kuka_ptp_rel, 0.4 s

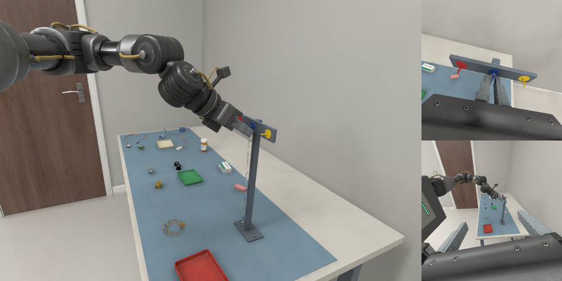R joints 72 38 -32 114 -61 28 -106, 465 -75 556, -8 97 -22, 96 13 23, 110. L joints 91 87 -91 127 -48 -39 -55, 525 507 337, 80 15 -57, 18 -98 0, 11. Torso joints 831. Camera 303 -10 519, 23 91 -36, 97 -23 2

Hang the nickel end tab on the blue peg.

L: PTP_REL {A1 -0.02, A2 -0.01, A3 -0.01, A4 -0.04, A5 0.05, A6 0.01, A7 -0.03}
L: GRIP(23.8)
